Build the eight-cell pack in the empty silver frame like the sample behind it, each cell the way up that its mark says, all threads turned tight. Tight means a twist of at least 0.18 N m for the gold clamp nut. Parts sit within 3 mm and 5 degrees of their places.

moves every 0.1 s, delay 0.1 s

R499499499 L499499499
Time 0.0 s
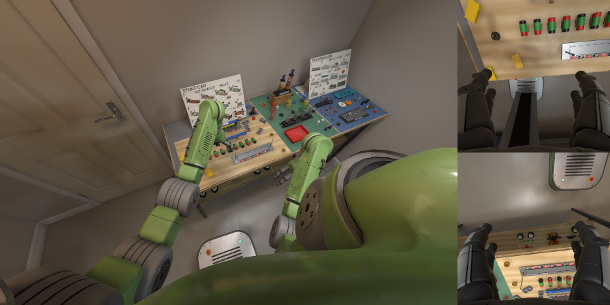C557 R575669329500600500404500471126t518426647i518574647m482574647r482426647e544627261 L485658358500600500596500529126t518574647i518426647m482426647r482574647e464610285

R501499499 L498499498500499500500
R503499500500501500500 L497499496500496500500
R506498501500502500500 L496500494500492500500
R510497501500503500500 L493500491500487500500
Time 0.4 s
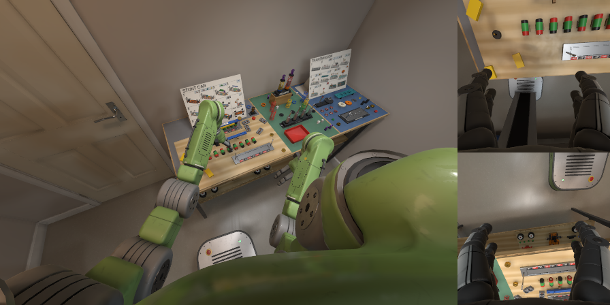C557 R576669329500600500404499472126t518426647i518574647m482574647r482426647e544627262 L484657357500600500594500533126t518574647i518426647m482426647r482574647e464611285

R514496502500505500500 L490499487500481500500
R518493503501506499500 L488499484500476500500
R523487504501508499500 L485499481500471500500
R527482503500509500500 L482499479500466500500
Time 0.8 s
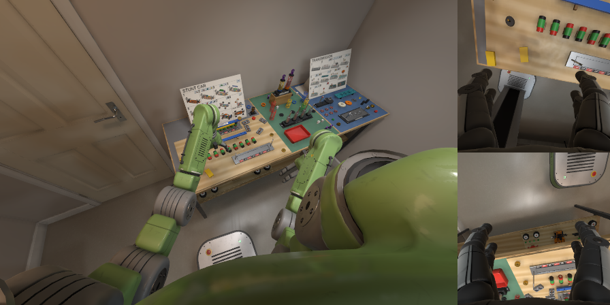C557 R584667331500600500402500479126t518426647i518574647m482574647r482426647e547626266 L480658352500600500579500561126t518574647i518426647m482426647r482574647e462614280

R529477498500510500500 L480500477500462500500
R530473493500510499500 L480500474499459500500
R529474487500510499500 L479500473499458500500
R526479480500511500500 L478500474499457500500
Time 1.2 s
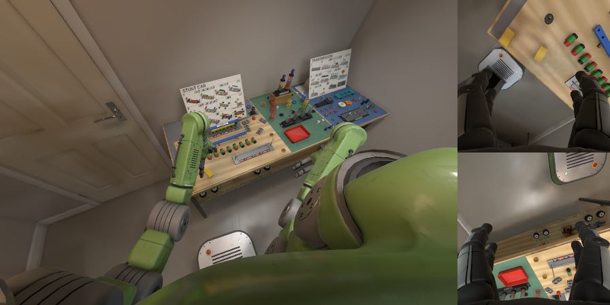C557 R597657330500600500400500495126t518426647i518574647m482574647r482426647e552620272 L471657342500600501532499595126t518574647i518426647m482426647r482574647e457619271

R524487475500511500500 L478500474499457500500
R523493473500511499500 L478500474499458500500
R523497473500511499500 L478500474499458501500
R523499473500510500500 L479500474499458501500
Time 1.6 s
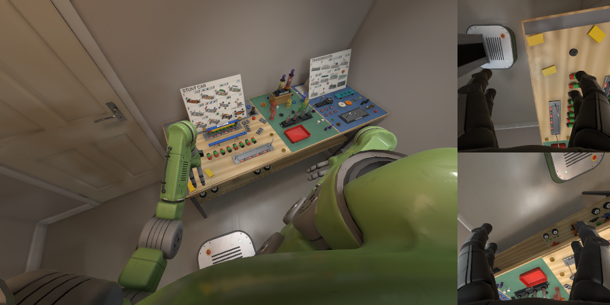C557 R608652320500600501401500512126t518426647i518574647m482574647r482426647e555616271 L462657331500600501468500595126t518574647i518426647m482426647r482574647e453623261

R523500473499510500500 L479500474499457500500
R523499473499511499500 L479500475499457500500
R522499473500511499500 L479500475499459500500
R520499474500510499500 L480500476499461501500
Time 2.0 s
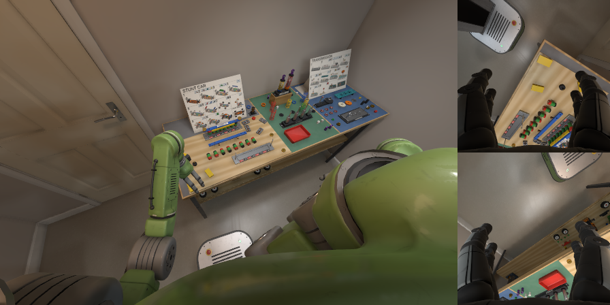C557 R619652308500600500404500528126t518426647i518574647m482574647r482426647e557616270 L453657320500600500417500555126t518574647i518426647m482426647r482574647e450623250

R518499476500509499500 L482500478499465501500
R516500479499508500500e505492497 L484500481500470500500
R513500484499506500500 L487500485500475500500
R510499487500504499500 L490500488499480500500
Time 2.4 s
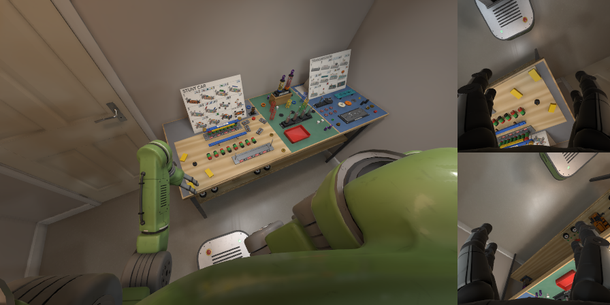C557 R626653299499600500408499540126t518426647i518574647m482574647r482426647e560615269 L445658312500600501400500508126t518574647i518426647m482426647r482574647e449624241

R507499490500503499500 L493501491499486500500
R504499494500502500500 L495500494500492500500
R502500497500501500500 L497500497500496501500
hold
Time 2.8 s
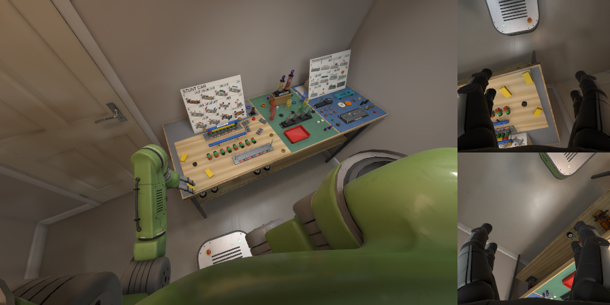C557 R629653296500600500410500544126t518426647i518574647m482574647r482426647e562615268 L443658308500600500401500488126t518574647i518426647m482426647r482574647e449624237

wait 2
R499499499
L499500498
R498498498
hold
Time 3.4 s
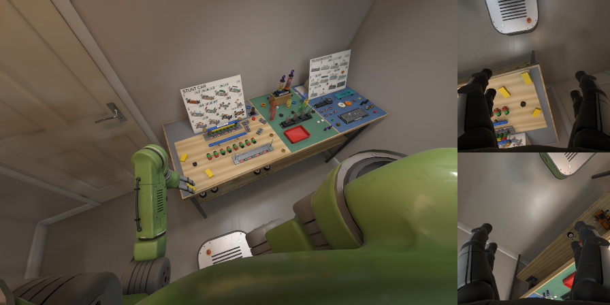C557 R630653296500600500410500544126t518426647i518574647m482574647r482426647e562615268 L443658308499600500401499488126t518574647i518426647m482426647r482574647e449624237

hold
hold
hold
B501497501
B502493502
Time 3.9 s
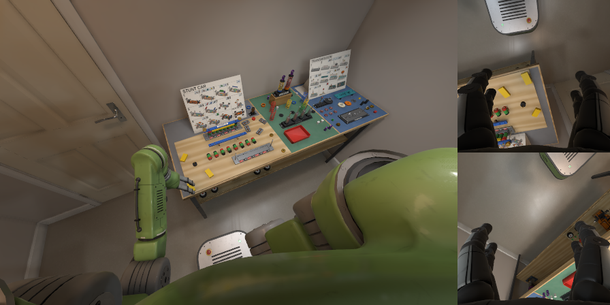C557 R629653295500600500410500544126t518426647i518574647m482574647r482426647e562615268 L443659308499600500401499488126t518574647i518426647m482426647r482574647e449624237

B503487503
B504482504
B506478506
B507473507
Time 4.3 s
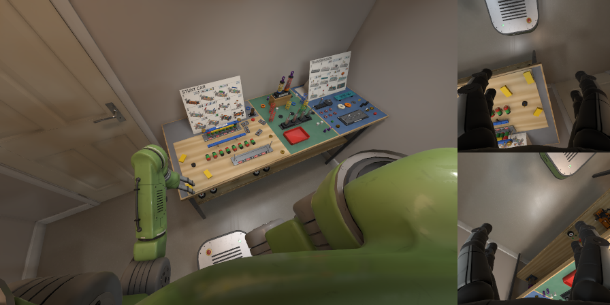C557 R630652296500600500410500544126t518426647i518574647m482574647r482426647e563615269 L443659308500600500401500488126t518574647i518426647m482426647r482574647e450624237

B508469508
B509465508
B510461509
B511457511
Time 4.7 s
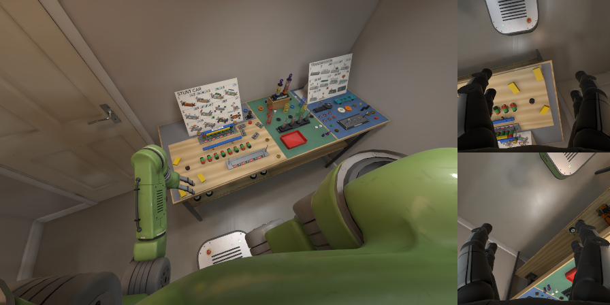C557 R629652295500600500410500544126t518426647i518574647m482574647r482426647e562615268 L443659308499600500401499488126t518574647i518426647m482426647r482574647e449624237

B512453512
B513450512
B513448513
B514445514
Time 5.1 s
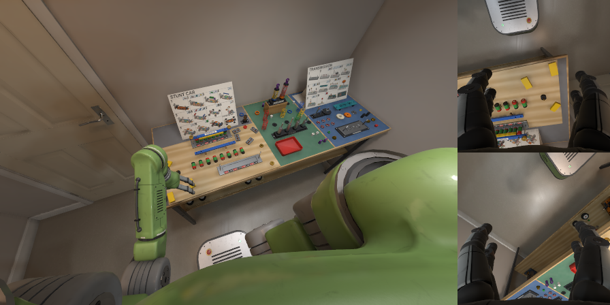C557 R630652296500600500410500544126t518426647i518574647m482574647r482426647e562615268 L443659308500600500401500488126t518574647i518426647m482426647r482574647e449624237

B515442515
B516441515
B516440515
B516439515
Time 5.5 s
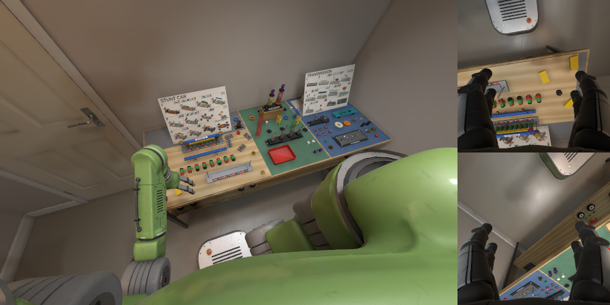C557 R629652295500600500410500544126t518426647i518574647m482574647r482426647e562615268 L443658308499600500401499488126t518574647i518426647m482426647r482574647e449624237

B516438516
B516437516
B516438516
B516439515
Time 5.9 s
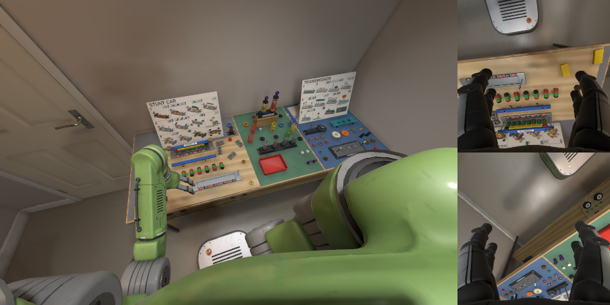C557 R629652295500600500410500544126t518426647i518574647m482574647r482426647e562614268 L443659308499600500401499488126t518574647i518426647m482426647r482574647e449624237

B516439515
L498500499 B516440515
B515442515
B514444514
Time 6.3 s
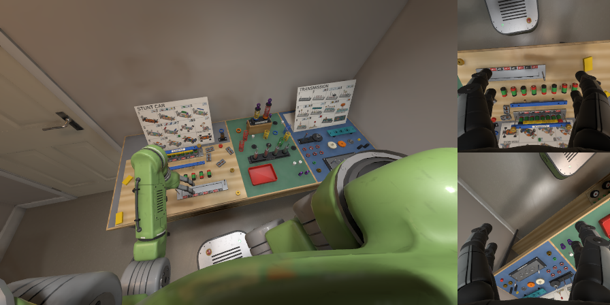C557 R629653295500600500410500544126t518426647i518574647m482574647r482426647e561614268 L442658308499600500401499488126t518574647i518426647m482426647r482574647e448624237

B514447513
B513450512
B512453512
B511456511
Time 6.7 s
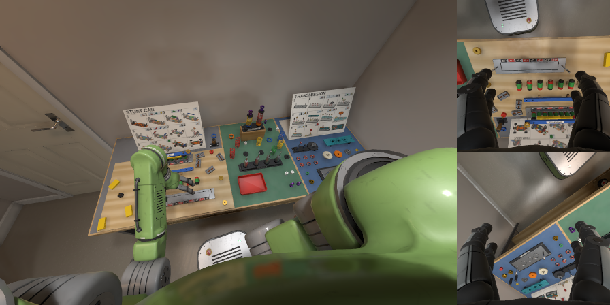C557 R629653295500600500410500544126t518426647i518574647m482574647r482426647e561614268 L442658308499600500401499488126t518574647i518426647m482426647r482574647e448624236

B511459510
B509463509
B508467509
B507472507
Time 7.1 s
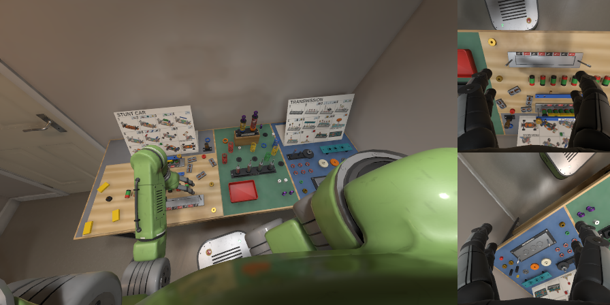C557 R629653295500600500410500544126t518426647i518574647m482574647r482426647e561614268 L442658308499600500401499488126t518574647i518426647m482426647r482574647e448624236

B506476506
B505481505
B504486504
B502491502
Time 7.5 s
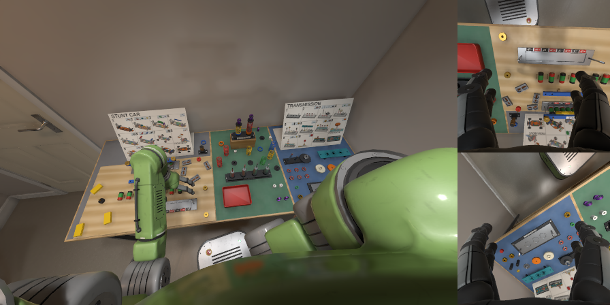C557 R629653295500600500410500544126t518426647i518574647m482574647r482426647e560614267 L442658308499600500401499488126t518574647i518426647m482426647r482574647e448624236

hold
hold
hold
hold
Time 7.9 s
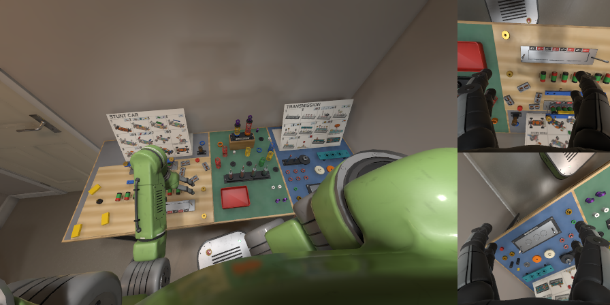C557 R629653295500600500410500544126t518426647i518574647m482574647r482426647e561614267 L442658308499600500401499488126t518574647i518426647m482426647r482574647e448624236

hold
hold
R500501500 L500501500
R500506499e500506500 L500506499e500506500
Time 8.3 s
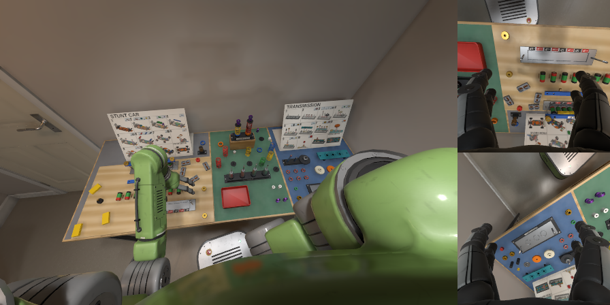C557 R629652295500600500410500544126t518426647i518574647m482574647r482426647e562614268 L443658308499600500401499488126t518574647i518426647m482426647r482574647e449624237

R499514499e500515500 L499514499e500514500
R498521499e500521500 L499521499e500521500
R499523499e499524500 L499524499e500524500
R499523499e500523500 L499524499e500524500
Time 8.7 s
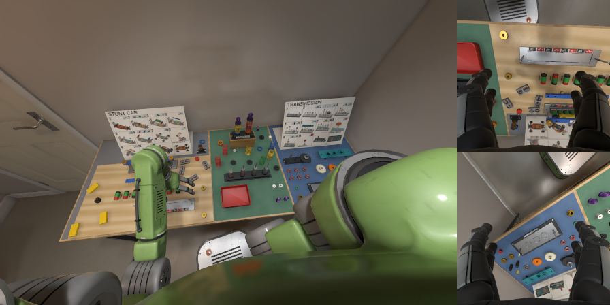C557 R629653295500600500410500544126t518426647i518574647m482574647r482426647e561615268 L443659308499600500401499488126t518574647i518426647m482426647r482574647e449624237

R499519499e500520500 L499520499e500521500
R500512499e500514500 L499512500e500514501
R500504499
hold
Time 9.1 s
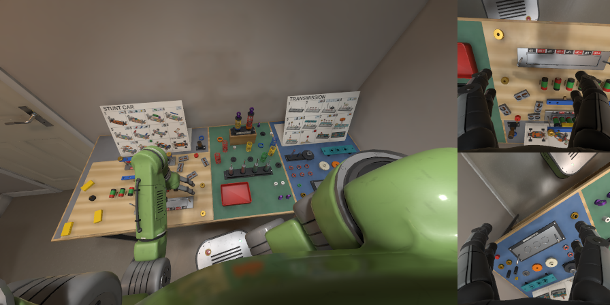C557 R629653295500600500410500544126t518426647i518574647m482574647r482426647e561615268 L442659308499600500401499488126t518574647i518426647m482426647r482574647e449624236

hold
hold
L500500501500502500500t500498500i500502500m500502500r500498500
L501501504500505500500t500493500i500507500m500507500r500493500
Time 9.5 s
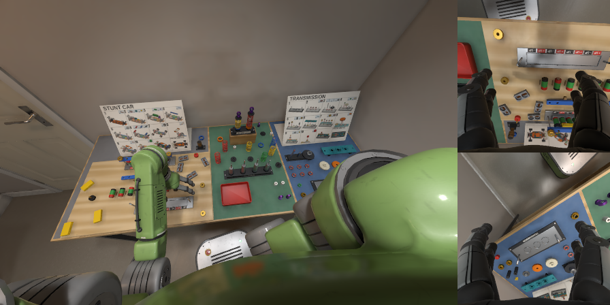C557 R629653295500600500410500544126t518426647i518574647m482574647r482426647e562615268 L442659308499600500401499488126t518574647i518426647m482426647r482574647e449624237

L501502506500506500500t500488500i500512500m500512500r500488500
L501503506500507500500t500489500i500511500m500511500r500489500
L501506510500511500500t500491500i500511500m500511500r500489500
L502510515500514500500t500494500i500511500m500511500r500489500
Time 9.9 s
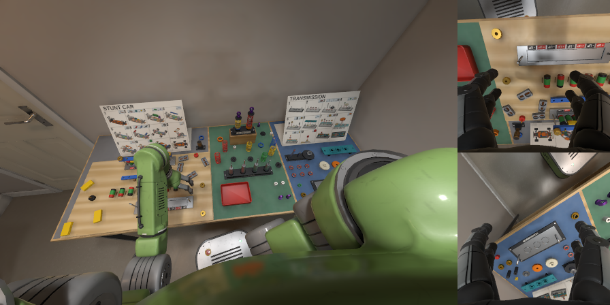C557 R629653295500600500410500544126t518426647i518574647m482574647r482426647e562615268 L443660311499600500400499497109t518563647i518437647m482437647r482563647e449625239

L503511518501516500500t500495500i500511500m500511500r500489500
L503512519501518499500t500495500i500511500m500511500r500489500
L504516521501520499500t500494500i500511500m500511500r500489500
L505519523501522500500t500493500i500511500m500511500r500489500
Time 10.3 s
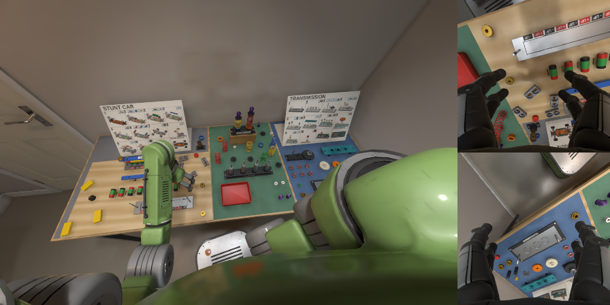C557 R629653295500600500410500544126t518426647i518574647m482574647r482426647e562615268 L444665318500600500402500521090t518555647i518450647m482450647r482550647e448627246

L505520524501523500500t500492500i500512500m500512500r500488500
L504521523500523500500t500491500i500512500m500512500r500488500
L503520521501521500500t500491500i500512500m500512500r500488500
L503518519501518500500t500491500i500505500m500505500r500495500
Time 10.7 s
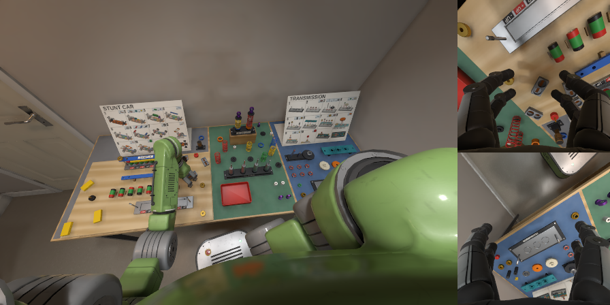C557 R629653295500600500410500544126t518426647i518574647m482574647r482426647e562615268 L447674329500600499415500553067t518546647i518463647m482463647r482537647e448630255

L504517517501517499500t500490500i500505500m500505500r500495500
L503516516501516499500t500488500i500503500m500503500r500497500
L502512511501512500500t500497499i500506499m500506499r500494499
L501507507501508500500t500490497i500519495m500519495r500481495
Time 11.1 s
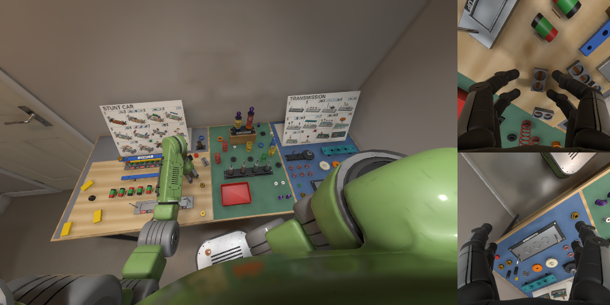C557 R629653295500600500410500544126t518426647i518574647m482574647r482426647e562615268 L448682338500600499432501574048t518534647i518470647m482470647r482530647e449630262

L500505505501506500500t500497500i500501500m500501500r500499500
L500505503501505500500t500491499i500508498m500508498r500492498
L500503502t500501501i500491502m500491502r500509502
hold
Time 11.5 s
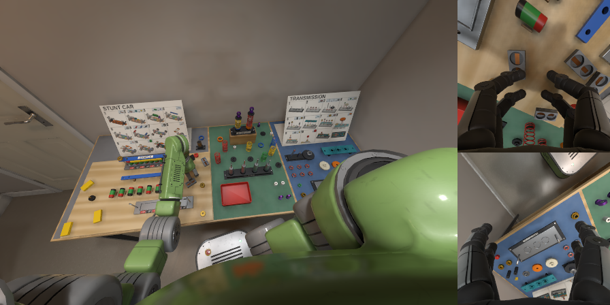C557 R629653295500600500410500544126t518426647i518574647m482574647r482426647e561615268 L449685341500600500441500580032t518527646i518478645m482478645r482522645e449630264

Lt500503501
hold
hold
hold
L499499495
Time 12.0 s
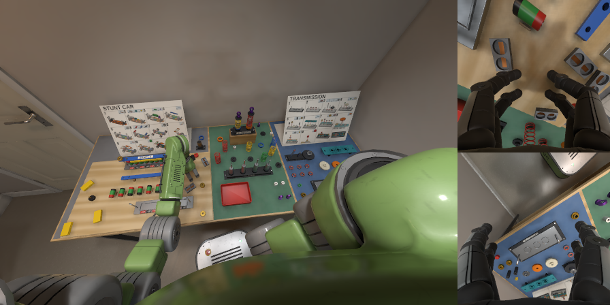C557 R629653295500600500410500544126t518426647i518574647m482574647r482426647e561615268 L449686341500600500441500581039t518528647i518473646m482473646r482527646e449630264

L499499489
L500500480500499500500
L500500473
L500499470500498500500
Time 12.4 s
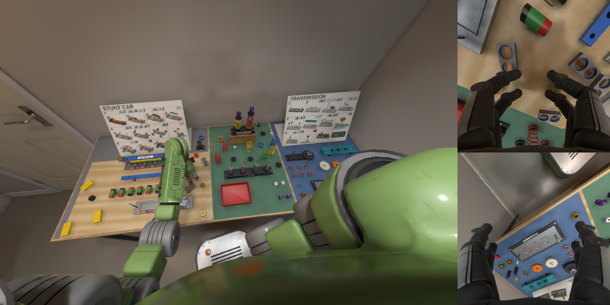C557 R629653295500600500410500544126t518426647i518574647m482574647r482426647e562615267 L449685336500600500440500580039t518528647i518472646m482472646r482528646e449632259

L499499470
L499501477
L499501487499499500500
L500500494
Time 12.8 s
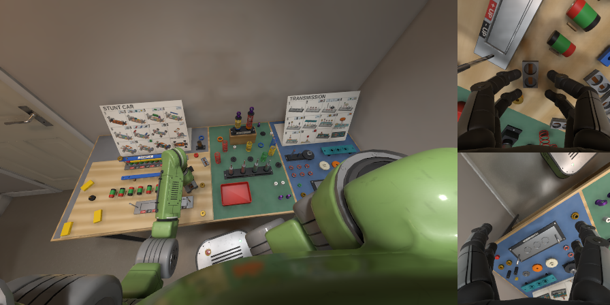C557 R629653295500600500410500544126t518426647i518574647m482574647r482426647e562615268 L449685325500600501439499579039t518528647i518472646m482472646r482528646e449634248

L500500498
hold
hold
L499503499
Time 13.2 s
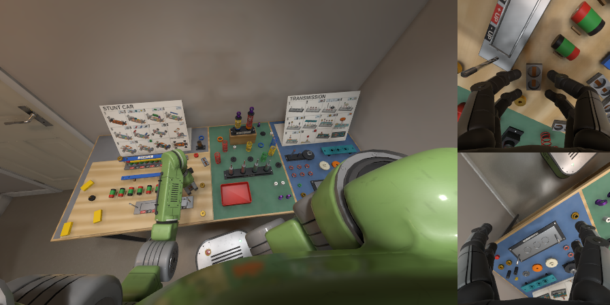C557 R629653295500600500410500544126t518426647i518574647m482574647r482426647e562615268 L449686323500600500438500579039t518528647i518472646m482472646r482528646e449634247

L499507499
L499510499
L500511499
L500509499
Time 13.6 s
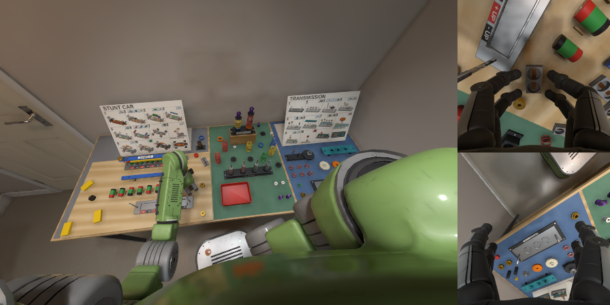C557 R629653295500600500410500544126t518426647i518574647m482574647r482426647e562615268 L449688324500600500438500579039t518528647i518472646m482472646r482528646e449635247

L499505499
L499502499
hold
hold
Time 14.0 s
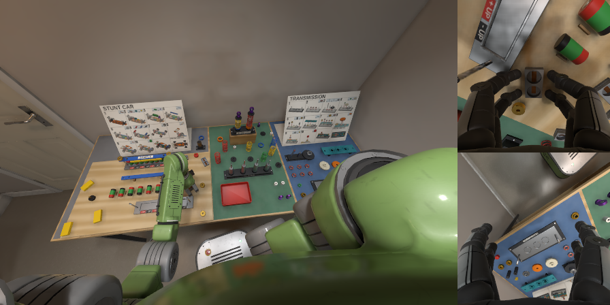C557 R629653295500600500410500544126t518426647i518574647m482574647r482426647e562615268 L449691324500600500438500579039t518528647i518472646m482472646r482528646e449635247

Lt500497500i500502500m500502500r500498500
Lt500495500i500505500m500505500r500495500
L499500499t500495500
Lt500495500i500505500m500505500r500495500
Lt500499500i500501500m500501500r500499500
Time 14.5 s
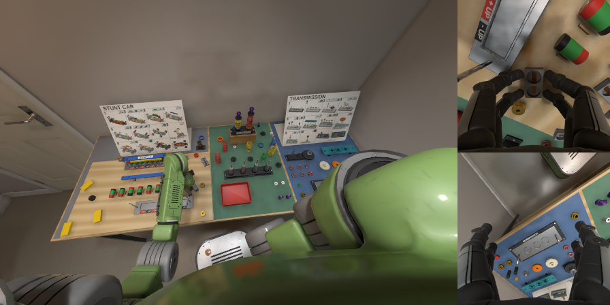C557 R629653295500600500410500544126t518426647i518574647m482574647r482426647e562615268 L449691324500600500438500579031t518523647i518476646m482476646r482524646e449636247

Lt500493498i500510497m500510497r500490497
L500500499t500487495i500519493m500519493r500481493
Lt500483493i500524490m500524490r500476490
Lt500484494i500522491m500522491r500478491
Lt500486495i500521492m500521492r500479492
Lm500520493
Li500520493r500480493
hold
L499498499t500487495i500519493m500519493r500481493
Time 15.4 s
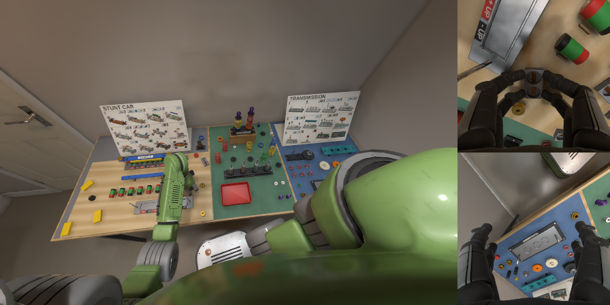C557 R629653295500600500410500544126t518426647i518574647m482574647r482426647e562615268 L449692324500600500438500579024t518520646i518480646m482480646r482520646e449636247

L498492499
L496486497500501500500
L489480494500504500500
L479476490501507500500
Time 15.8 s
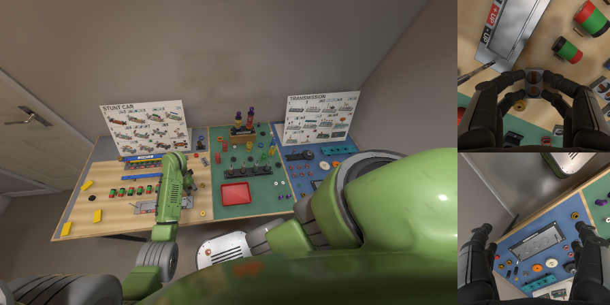C557 R629653295500600500410500544126t518426647i518574647m482574647r482426647e562615268 L448687323500600500439500580024t518520646i518480646m482480646r482520646e449635247

L467483483500510500500
L458493478499513500500
L451498476500516500500t500488496i500518494m500518494r500482494
L447500475500517500500
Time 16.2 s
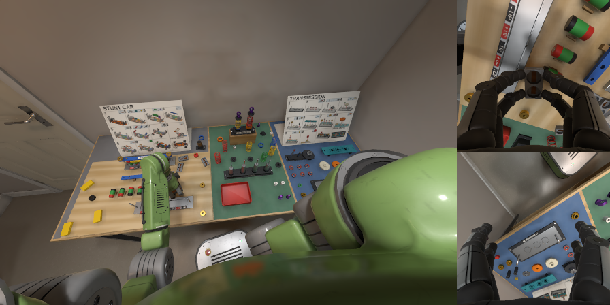C557 R629653295500600500410500544126t518426647i518574647m482574647r482426647e562615268 L432681316500600500454500589024t518520646i518480646m482480646r482520646e447632242

L445500474500517501500
L447501474500517501500
L453503476499515501500
L461506480499513501500
